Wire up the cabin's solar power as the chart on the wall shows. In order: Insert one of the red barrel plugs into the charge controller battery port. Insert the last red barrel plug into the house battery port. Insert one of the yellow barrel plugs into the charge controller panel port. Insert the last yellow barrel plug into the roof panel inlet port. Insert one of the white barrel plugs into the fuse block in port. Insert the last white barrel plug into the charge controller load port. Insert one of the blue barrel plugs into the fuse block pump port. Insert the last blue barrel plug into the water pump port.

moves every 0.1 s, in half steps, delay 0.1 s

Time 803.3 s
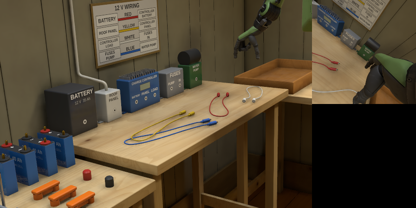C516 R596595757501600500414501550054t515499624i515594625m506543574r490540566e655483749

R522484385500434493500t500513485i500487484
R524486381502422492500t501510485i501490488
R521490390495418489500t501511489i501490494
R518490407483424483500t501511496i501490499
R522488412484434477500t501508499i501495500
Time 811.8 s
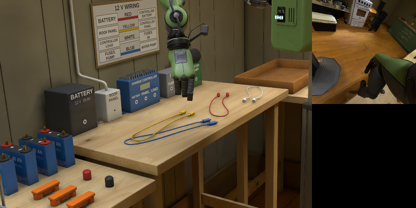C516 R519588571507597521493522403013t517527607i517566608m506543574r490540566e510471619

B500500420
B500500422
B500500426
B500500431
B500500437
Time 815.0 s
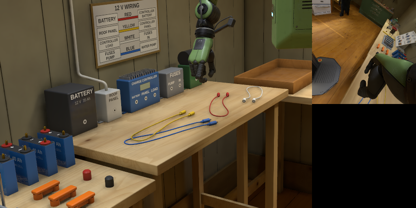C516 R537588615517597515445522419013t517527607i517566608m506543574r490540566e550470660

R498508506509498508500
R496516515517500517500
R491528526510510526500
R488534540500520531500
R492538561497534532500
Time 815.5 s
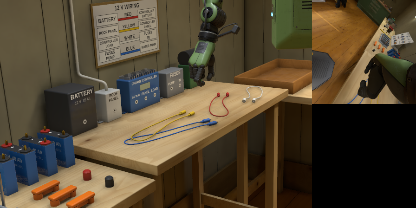C516 R534593620501598521436517425013t517527607i517566608m506543574r490540566e556481670

R497536573500548528500
R505530576504558524500
R509524577508566519500
R514520578507570514500
R517514574505572509500
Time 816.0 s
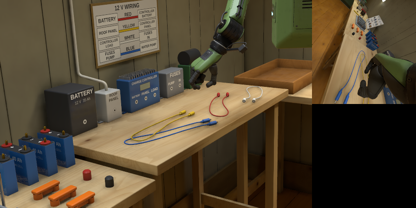C516 R535601641494596526405502470013t517527607i517566608m506543574r490540566e591509688

R520508571501574508500
R522504562497574510500
R522500555494572513500
R523496550495570516500e534528497
R523494542495560516500e520516498
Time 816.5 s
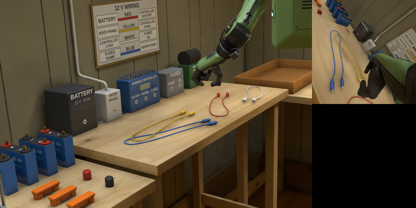C516 R542603657501597524407492536013t517527607i517566608m506543574r490540566e604519688

R517496530497544513500e518512497
R512496523498530509500e508508499
R512496520499526507500e445462504
R510496516501526508500e378424504
R502498510500526513500e367436495
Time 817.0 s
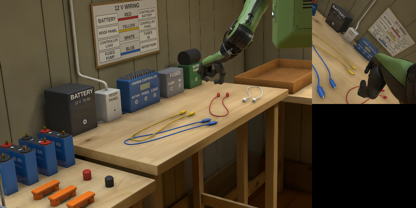C516 R545602664499598522423486562013t517527607i517566608m506543574r490540566e602518688

R504500508496532520500e408470489
R513498513492542529500e452494492
R518498520485550537500e493508499
R517502527480554540500e522514505
R517506545485556540500
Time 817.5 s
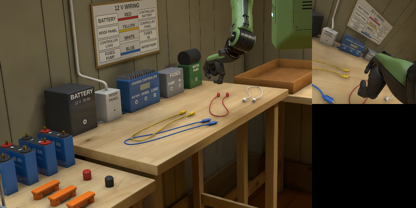C516 R547601668479596516462477590013t517527607i517566608m506543574r490540566e583511687

R518508566492556538500
R520500571499552530500
R522492565504548521500
R520494545502546517500
R509504520495544516500
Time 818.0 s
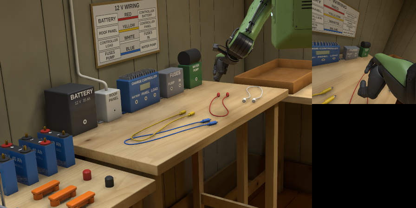C516 R552601685465590528513476596013t517527607i517566608m506543574r490540566e614528686

R499512504490542515500
R495516506490548518500
R497520516491558524500
R503524528494566526500
R505524541500568526500
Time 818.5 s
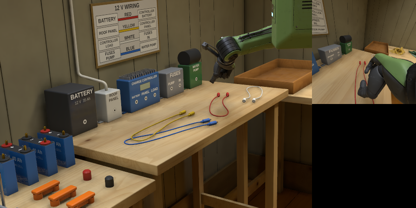C516 R551606689465585538561490578013t517527607i517566608m506543574r490540566e622560670

R509524559508568525500
R512526577513566521500
R515530592514562511500
R516530601510558498500
R513526601500552487500
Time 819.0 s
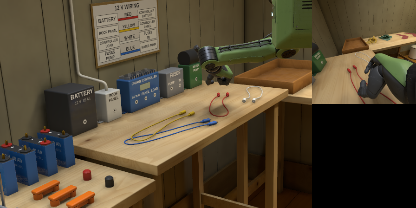C516 R555614711484577562596496529013t517527607i517566608m506543574r490540566e609570666

R509520593490548484500
R508512579484544485500
R508504563480542489500
R505500541475540493500
R504498521470538496500
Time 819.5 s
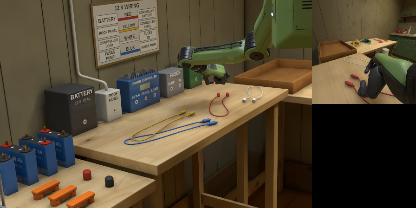C516 R559618729518586549598485489013t517527607i517566608m506543574r490540566e583568667

R502500501466534498500
R501500486464530499500
R502506481473516498500
R506512489487496497500
R507522504497486500500
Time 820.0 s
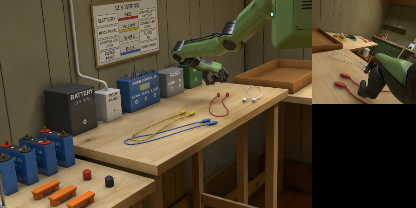C516 R559619726527594521595479476013t517527607i517566608m506543574r490540566e568561668

R507530514502486504500
R504526511
R501512506503498503500
hold
hold
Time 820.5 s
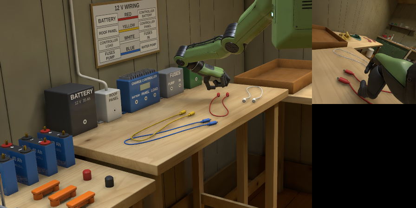C516 R560624728523594524596481481013t517527607i517566608m506543574r490540566e569562667

hold
hold
R490494487507498498500
R481486476515492497500
R482488478526480500500
R490490484533470507500
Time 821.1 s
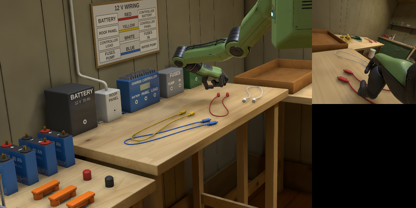C516 R557622726522591536597482486013t517527607i517566608m506543574r490540566e576568665

R487490474534464512500
R482480459532460518500
R473470442527456524500
R464462427520452526500
R462460423511452527500
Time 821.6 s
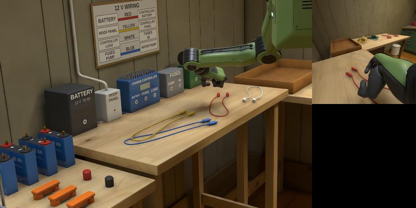C516 R550615714487578561598500522013t517527607i517566608m506543574r490540566e602573665

R465466435505462522500
R474478456501476514500
R485488480499490507500
hold
R497500500
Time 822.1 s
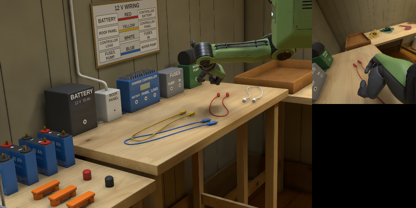C516 R545610704466573559591510540013t517527607i517566608m506543574r490540566e609571665

hold
B500500501
B500500505
B500500513
B500500523
R498500499 B500500531
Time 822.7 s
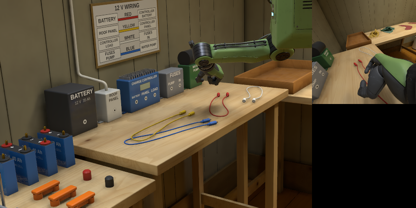C516 R541610702465574558590510542013t517527607i517566608m506543574r490540566e605571665

B500500538
R499498499500498500500 B500500544
R499498499 B500500551
B500500557
B500500563
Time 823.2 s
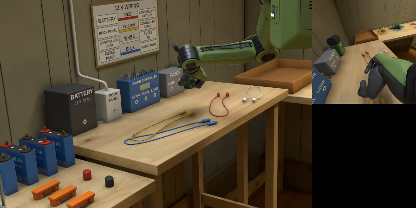C516 R519610689455574551582510557013t517527607i517566608m506543574r490540566e587571663

R499500498 B500500568
B500500573
B500500576
B500500579
B500500582
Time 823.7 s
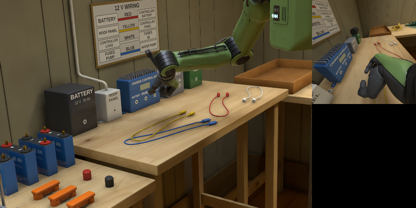C516 R487610661444574537564510577013t517527607i517566608m506543574r490540566e560571653

B500500584
R499498498 B500500585
B500500584
B500500583
B500500582
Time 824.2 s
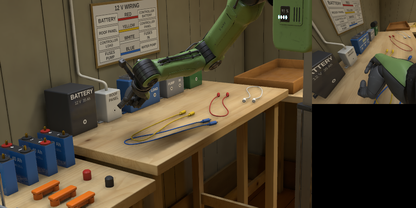C516 R462610618435574518537510592013t517527607i517566608m506543574r490540566e533571633

B500500580
B500500576
B500500572
B500500568
B500500563
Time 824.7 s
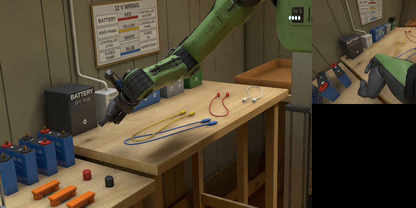C516 R451610573432574499509510599013t517527607i517566608m506543574r490540566e516571609

B500500557
B500500550
R501500502 B500500543
B500500536
B500500529
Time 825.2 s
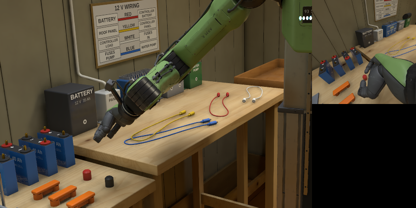C516 R452610543434574486490510599013t517527607i517566608m506543574r490540566e508571591

R500500500 B500500521
B500500513
R499500502 B499500505
B490500501
B475500500
